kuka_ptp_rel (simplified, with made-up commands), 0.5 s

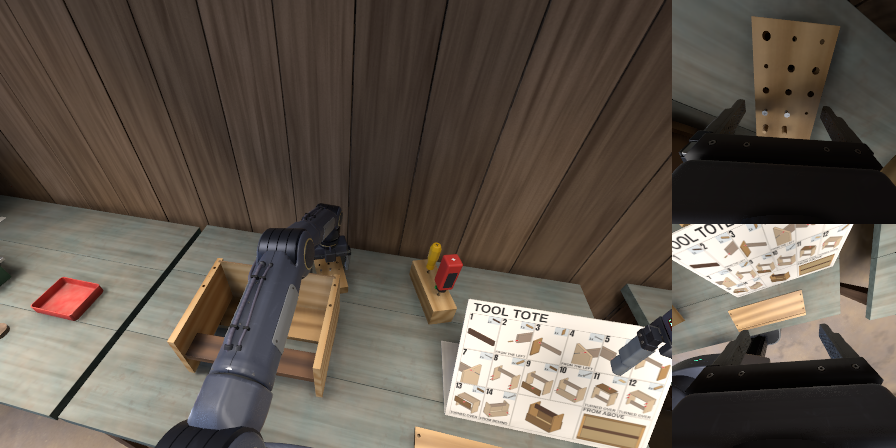R joints 16 5 12 99 -21 77 1, 391 -321 396, -1 0 -100, -1 -100 0, 100. L joints 11 81 -11 31 -10 64 26, 666 315 41, -1 0 -100, 55 -83 0, 110. Torso joints 589. Base. Head 23 42. Camera 51 32 850, 68 29 -67, 38 -92 0

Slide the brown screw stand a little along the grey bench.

L: PTP_REL {A1 0.72, A2 1.45, A3 0.21, A4 -0.67, A5 0.16, A6 -1.30, A7 -0.39}
